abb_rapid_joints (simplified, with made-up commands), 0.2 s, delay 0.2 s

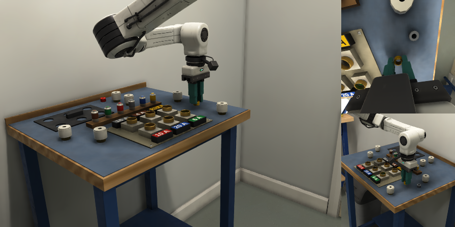R joints -4 61 106 114 -57 -89 -83, 481 -299 35, 0 0 -100, -53 -85 0, 21. Torso joints 527. Base. Camera 334 826 373, 20 -93 -32, -98 -20 -3
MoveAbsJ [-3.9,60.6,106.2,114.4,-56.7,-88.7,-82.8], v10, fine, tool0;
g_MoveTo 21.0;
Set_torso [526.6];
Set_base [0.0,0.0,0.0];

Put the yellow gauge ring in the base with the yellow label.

MoveAbsJ [-17.6,67.3,107.7,120.3,-61.7,-87.1,-74.7], v300, fine, tool0;
g_MoveTo 14.1;
Set_base [0.1,0.2,0.0];
